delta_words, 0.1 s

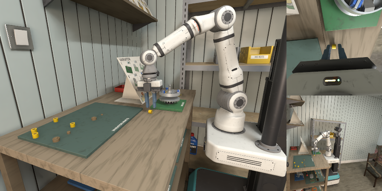R 32 237 697, 5 100 -3, 92 -5 -38, 24. Base. Camera 1117, -1 26 97, 100 2 0

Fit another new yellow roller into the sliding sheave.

R right 1 down 3 away 1 tipaway 1 cw 6 tipleft 2 B500500500
